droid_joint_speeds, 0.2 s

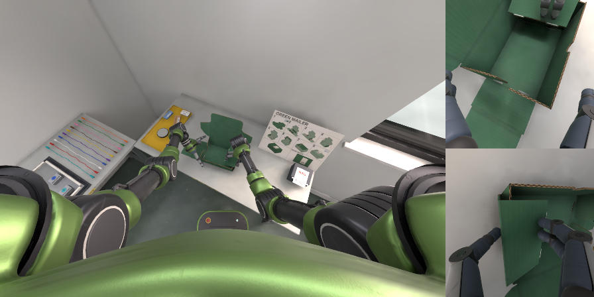R joints -19 9 75 -16 -94 -58, 496 -71 75, 8 34 -94, 22 91 35, 60, tips 0 -39 145, 12 38 146, -12 38 146. L joints 4 29 38 27 -106 -22, 556 122 90, 11 -62 -78, -99 0 -14, 126, tips 0 103 127, 12 -102 129, -12 -102 129. Torso joints 805. Base. Head 0 62. Camera 99 0 992, 47 0 -88, 0 -100 0

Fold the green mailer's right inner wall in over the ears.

[0.00, -0.06, 0.07, -0.07, 0.03, -0.21, 0.54, 0.000, 0.000, 0.000, 0.000, 0.000, 0.000, 0.000, 0.000, 0.000, -0.01, -0.27, 0.43, 0.08, -0.10, 0.16, 0.00, 0.000, -0.062, 0.045, 0.000, 0.061, 0.041, 0.000, 0.060, 0.040, 0.000, 0.000, 0.000, 0.00, 0.00, 0.00]
